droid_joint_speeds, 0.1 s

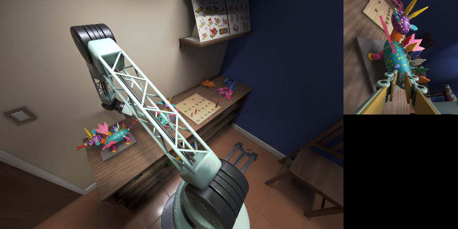R joints -7 60 96 -37 80 -70, 647 -123 143, -57 -66 -48, -70 9 70, 21. Torso joints 220. Camera 44 159 832, 56 -45 -70, -63 -78 0

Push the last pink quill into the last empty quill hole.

[-0.06, -0.02, -0.10, 0.06, 0.11, -0.05, 0.88, 0.000]
